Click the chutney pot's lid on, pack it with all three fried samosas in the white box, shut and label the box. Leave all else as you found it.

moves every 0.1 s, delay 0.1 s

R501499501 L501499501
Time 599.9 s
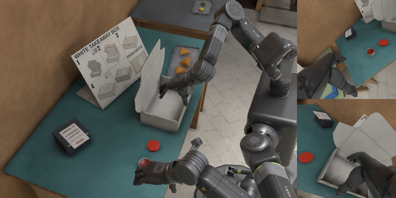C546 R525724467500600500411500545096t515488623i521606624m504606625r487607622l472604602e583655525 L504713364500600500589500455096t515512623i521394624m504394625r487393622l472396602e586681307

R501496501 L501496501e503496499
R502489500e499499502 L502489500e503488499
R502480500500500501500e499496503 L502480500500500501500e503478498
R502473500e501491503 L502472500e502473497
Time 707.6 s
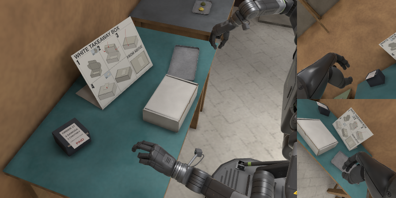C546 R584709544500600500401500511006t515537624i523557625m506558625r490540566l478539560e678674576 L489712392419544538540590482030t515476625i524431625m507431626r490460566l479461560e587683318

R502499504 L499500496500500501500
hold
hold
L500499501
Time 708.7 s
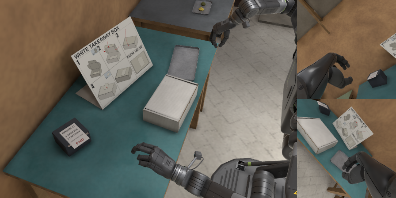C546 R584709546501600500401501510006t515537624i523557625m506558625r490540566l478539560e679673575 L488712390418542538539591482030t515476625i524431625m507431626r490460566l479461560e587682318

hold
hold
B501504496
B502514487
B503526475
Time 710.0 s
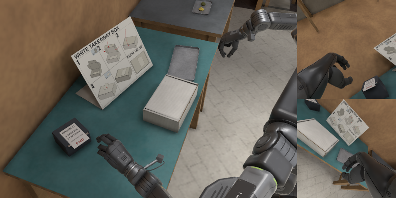C546 R591709525501600500407501538006t515537624i523557625m506558625r490540566l478539560e690673530 L455712402432542560532591472030t515476625i524431625m507431626r490460566l479461560e533682305

B505534468
B503521480
B501510490
hold
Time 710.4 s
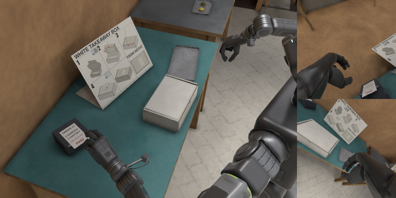C546 R591709518501600500411501546006t515537624i523557625m506558625r490540566l478539560e692673511 L445713408437543565530590470030t515476625i524431625m507431626r490460566l479461560e512683305

hold
hold
hold
hold
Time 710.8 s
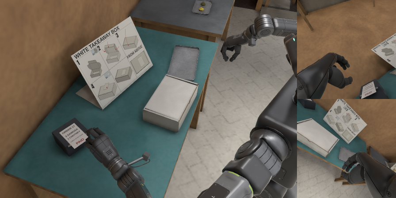C546 R592709519500600499411501546006t515537624i523557625m506558625r490540566l478539560e691673511 L447712408437542565529591469030t515476625i524431625m507431626r490460566l479461560e512682305

L499500500
hold
hold
L497508503
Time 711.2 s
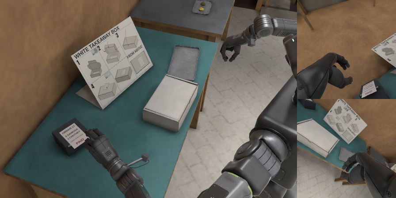C546 R592709519501600499411501545006t515537624i523557625m506558625r490540566l478539560e691673512 L446712408437543565530591470030t515476625i524431625m507431626r490460566l479461560e512683305

L494519506
L489532509
L486540512
L485544513
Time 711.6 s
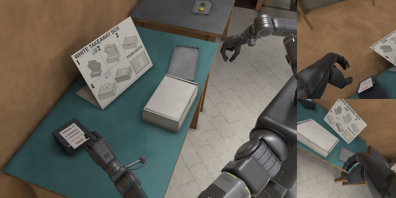C546 R592709519501600499411501545006t515537624i523557625m506558625r490540566l478539560e691673511 L442723411437542565530591470030t515476625i524431625m507431626r490460566l479461560e510692309

L486544513
L486538513
L487532513
L486521515
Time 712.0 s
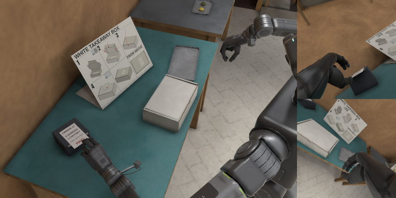C546 R592709519501600499411501545006t515537624i523557625m506558625r490540566l478539560e691673511 L437737416437542565529591470030t515476625i524431625m507431626r490460566l479461560e509702317

L485513516
L485505516
L486502514
L488500512
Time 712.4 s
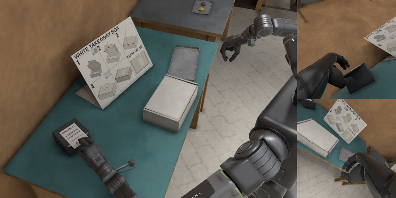C546 R592709519501600499411501545006t515537624i523557625m506558625r490540566l478539560e691673511 L431742422437542565530591470030t515476625i524431625m507431626r490460566l479461560e507710327

L490499511
L494499507
hold
hold
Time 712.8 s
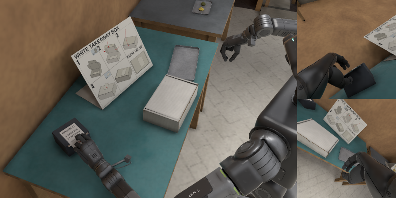C546 R592709519501600499411501545006t515537624i523557625m506558625r490540566l478539560e691673511 L428742426437543565530590469030t515476625i524431625m507431626r490460566l479461560e506711330

Lt500495500i500503500m500503500
L500499499t500493500i500505500m500506500
Lt500493500i500505500
Lt500494500i500505500m500506500
Lt500495500i500505500m500506500
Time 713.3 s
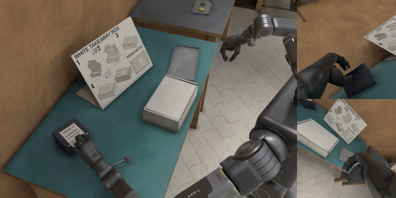C546 R592709519501600499411501545006t515537624i523557625m506558625r490540566l478539560e691673511 L428742425437543565530590469018t515469625i524435625m507436626r490460566l479461560e506711330

Lt500495500i500505500m500506500
Lt500494500i500506500m500506500
Lt500494500i500506500m500506500
Lt500494500i500506500m500506500
